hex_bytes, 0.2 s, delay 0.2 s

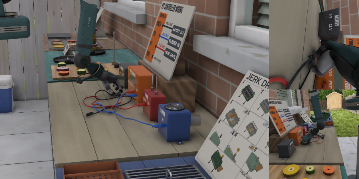R -64 513 1762, 52 79 -32, 55 -3 84, 2, tips 17 34 106, 19 57 107, 7 43 69. Base. Camera 514, 0 26 96, 100 -1 0

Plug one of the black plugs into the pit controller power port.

8667667C48518DF8D8FF0800800800800800800800800800800800800
